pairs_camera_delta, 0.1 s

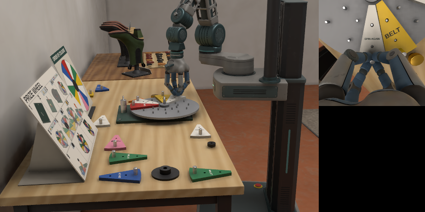R 83 -66 1819, 3 95 30, -29 -28 91, 6, tips 0 -11 157, 13 0 157, 0 14 157, -13 0 157. Base. Camera 552, -3 -95 -30

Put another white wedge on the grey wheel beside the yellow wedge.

position x=+0 y=+0 z=+0 rotation rx=-0.1 ry=+0.0 rz=+0.1 grip=-6 thumb thumb_x=+0 thumb_y=+2 thumb_z=-1 index index_x=-4 index_y=+0 index_z=-3 middle middle_x=+0 middle_y=-5 middle_z=-2 ring ring_x=+4 ring_y=+0 ring_z=-2 | base forward=+0 left=+0 turn_left=+0.0
